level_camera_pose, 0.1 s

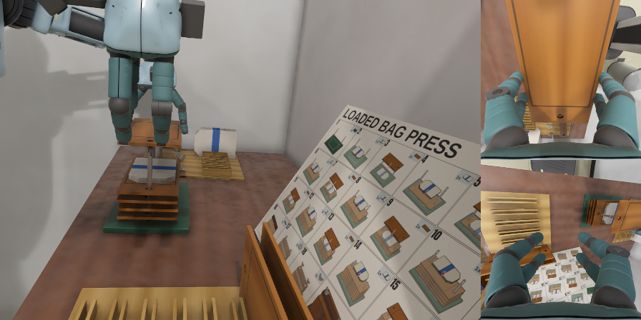R -97 68 385, -7 93 37, -17 -38 91, 49, tips 19 -33 131, 19 33 131, -19 33 131, -19 -33 131. L -171 155 767, 1 100 0, -99 1 -16, 107, tips 19 61 131, 19 -61 131, -19 -62 131, -19 61 131. Base. Camera 333, 3 27 96, 100 -10 0
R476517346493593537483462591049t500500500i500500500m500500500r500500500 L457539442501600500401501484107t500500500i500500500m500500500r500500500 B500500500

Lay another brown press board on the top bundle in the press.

Ri500501500r500499500 L457544442501600500401501484092t500485503i500523504m500523504r500475504
